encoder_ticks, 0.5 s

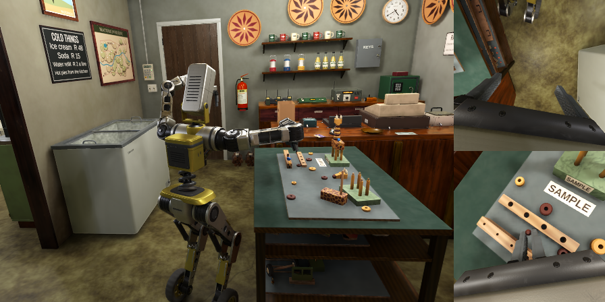R joints 107 66 -109 99 -109 67 57, 539 -381 93, 48 -16 -86, -31 -95 0, 10. L joints 149 23 -129 67 141 -104 32, 448 191 368, 0 0 -100, 0 100 0, 110. Torso joints 346. Base. Camera -1117 -907 635, 81 50 -30, 52 -86 -5
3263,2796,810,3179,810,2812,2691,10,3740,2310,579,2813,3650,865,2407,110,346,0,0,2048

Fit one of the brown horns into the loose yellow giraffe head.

3266,3000,836,3188,832,2800,2496,0,3740,2310,579,2812,3649,865,2406,110,346,0,0,2048
